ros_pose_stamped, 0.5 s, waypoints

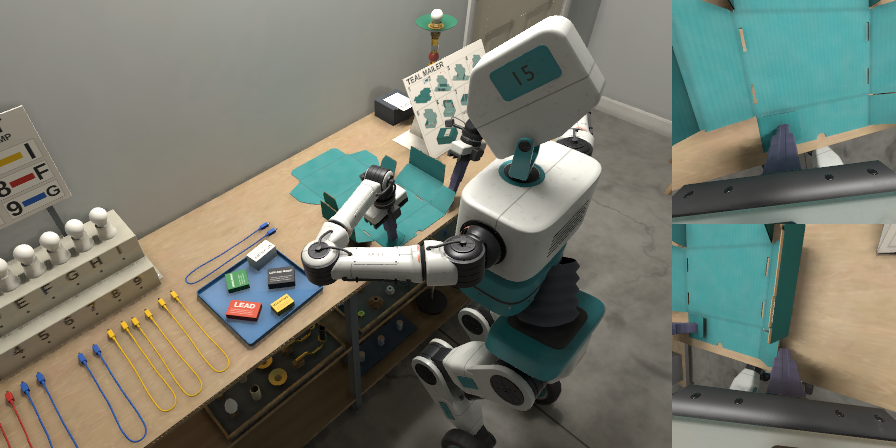R 351 -183 790, 3 34 -94, -7 -94 -34, 0. L 372 86 771, -1 -22 -97, -8 -97 22, 0. Base. Camera -308 919 1858, 54 -48 -69, -71 -71 -6
right_pose: {position: {x: 0.3512, y: -0.1829, z: 0.7896}, orientation: {x: -0.984, y: 0.039, z: -0.008, w: 0.174}}
right_gripper: {position: 0.0000}
left_pose: {position: {x: 0.3724, y: 0.0857, z: 0.7709}, orientation: {x: 0.993, y: -0.041, z: -0.002, w: 0.113}}
left_gripper: {position: 0.0000}
base: {forward: 0.0000, left: 0.0000, turn_left: 0.000}

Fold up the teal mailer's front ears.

right_pose: {position: {x: 0.3569, y: -0.1139, z: 0.8200}, orientation: {x: -0.985, y: 0.039, z: -0.007, w: 0.167}}
right_gripper: {position: 0.0001}
left_pose: {position: {x: 0.3719, y: 0.0853, z: 0.7672}, orientation: {x: 0.993, y: -0.041, z: -0.004, w: 0.115}}
left_gripper: {position: 0.0004}
base: {forward: 0.0001, left: 0.0000, turn_left: 0.000}
